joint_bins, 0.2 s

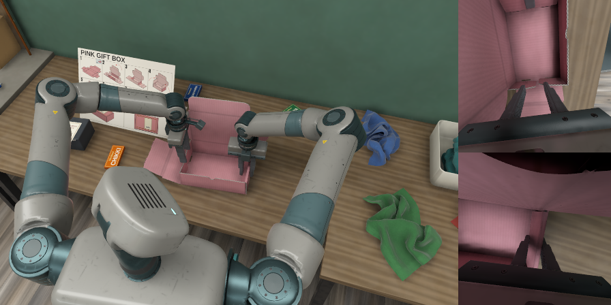R joints 97 22 -124 92 97 -58 68, 627 -117 811, 0 2 -100, -4 -100 -2, 27. L joints 99 23 -119 93 94 -63 -22, 644 115 861, 6 0 -100, -100 0 -6, 48. Torso joints 697. Base. Camera -183 -219 1972, 60 12 -79, 16 -99 -3

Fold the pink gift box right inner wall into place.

129 130 128 130 126 127 129 33 128 128 128 128 128 128 128 98 128 128 128 128
